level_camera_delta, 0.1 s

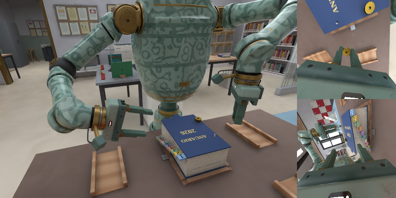R -17 248 387, 91 31 28, -30 95 -9, 65. L 284 260 423, 0 100 -1, 30 1 95, 23. Base. Camera 403, -1 40 92, 100 3 0

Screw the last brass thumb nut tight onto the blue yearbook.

R499500500 L451495484500491500492
